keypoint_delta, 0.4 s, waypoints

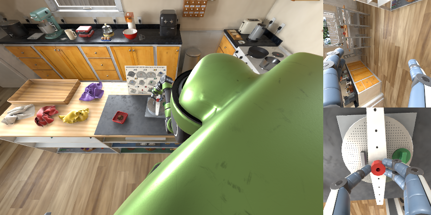R -35 779 618, 0 100 0, 100 0 0, 21, tips 0 -19 145, 12 19 146, -12 19 146. L -544 656 -179, -82 57 9, 57 82 -6, 126, tips 0 75 145, 12 -74 147, -12 -74 147. Base. Head -54 56. Camera 922, 0 83 56, 100 0 0

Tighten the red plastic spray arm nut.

R501500501528500522473500477t500509497i500494498m500493498 L500500500
